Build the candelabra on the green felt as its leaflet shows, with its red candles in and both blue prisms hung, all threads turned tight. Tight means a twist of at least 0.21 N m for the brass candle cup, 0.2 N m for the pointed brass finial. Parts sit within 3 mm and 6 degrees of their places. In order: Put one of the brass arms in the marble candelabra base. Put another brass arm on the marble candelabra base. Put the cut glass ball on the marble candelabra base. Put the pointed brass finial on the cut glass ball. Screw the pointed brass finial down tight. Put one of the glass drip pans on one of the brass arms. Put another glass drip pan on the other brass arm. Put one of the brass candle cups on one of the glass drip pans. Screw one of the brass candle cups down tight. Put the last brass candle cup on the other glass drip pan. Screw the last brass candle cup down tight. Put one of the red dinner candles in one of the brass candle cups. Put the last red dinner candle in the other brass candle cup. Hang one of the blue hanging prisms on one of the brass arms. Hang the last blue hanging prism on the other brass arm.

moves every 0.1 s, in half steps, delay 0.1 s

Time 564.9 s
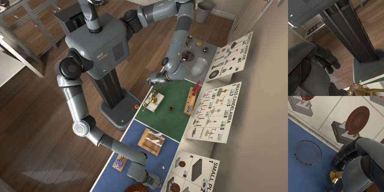C563 R508745234500600500586500448042t517518624i526576625m506576624r487540566e418674297 L514681364499600500597501474045t517484624i526423625m506422625r487460567e547598433

Rt500505500m500495500
Rt500504500i500496500m500495500
Rt500504500i500496500m500495500
Rt500504500i500496500m500495500
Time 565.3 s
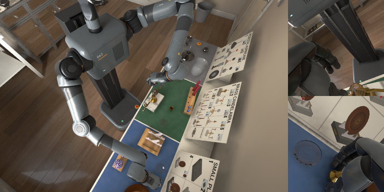C563 R508745234500600500586500448030t517523624i526570625m506569624r487540566e418674297 L514681364499600500597501474045t517484624i526423625m506422625r487460567e547598433

Rt500505500i500496500m500495500
Rt500505500i500496500m500495500
Rt499500500i500496500m500495500
Ri500495500m500501500
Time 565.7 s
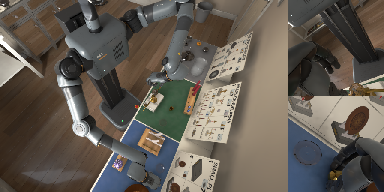C563 R508745234500600500586500448022t517527624i525565625m506565625r487540566e418674297 L514681364499600500597501474045t517484624i526423625m506422625r487460567e547598433

Rt500499499i500495500
Ri500495500
Rt501506499i500499499m500497499
Rt501511498i500499499m500494498r500500498
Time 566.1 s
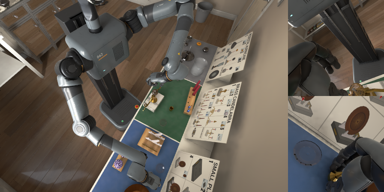C563 R508745234500600500586500448022t517524624i525561625m506566625r487540566e418674297 L514681364499600500597501474045t517484624i526423625m506422625r487460567e547598433

Rt501514497i500497498m500493498r500500497
Rt500510498m500495499r500500497
R500500500r500500497
Rr500500497
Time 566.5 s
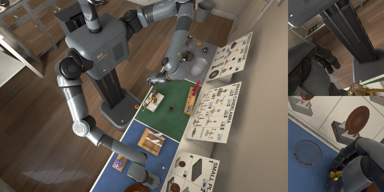C563 R508745234500600500586500448019t517527623i525562624m506564625r487540563e418674297 L514681364499600500597501474045t517484624i526423625m506422625r487460567e547598433

Rm500495498r500500497
hold
Rr500500497
R500492500 L504500506
R500476500 L513500514
